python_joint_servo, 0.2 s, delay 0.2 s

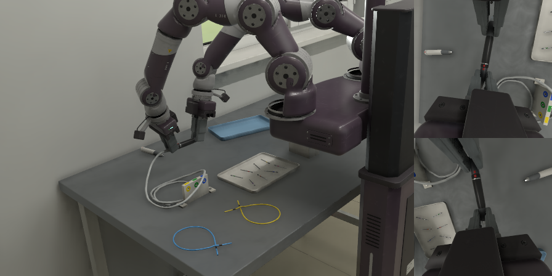R joints -40 53 14 72 20 34 -63, 436 188 93, 0 25 -97, 100 -5 -1, 15. L joints 29 27 43 82 42 37 -160, 440 296 98, 17 -37 -91, -98 5 -20, 14. Torso joints 741. Base. Camera -618 1086 655, 69 -61 -38, -69 -72 -8
right.servo_j([-0.705, 0.925, 0.242, 1.251, 0.357, 0.585, -1.100])
right.gripper.move(0.015)
left.servo_j([0.503, 0.469, 0.753, 1.437, 0.729, 0.651, -2.788])
left.gripper.move(0.014)
torso.move(0.741)
base.move(0.000, 0.000, 0.000)

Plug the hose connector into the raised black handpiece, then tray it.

right.servo_j([-0.700, 0.916, 0.247, 1.258, 0.373, 0.578, -1.120])
right.gripper.move(0.000)
left.servo_j([0.500, 0.467, 0.751, 1.440, 0.718, 0.638, -2.778])
left.gripper.move(0.000)
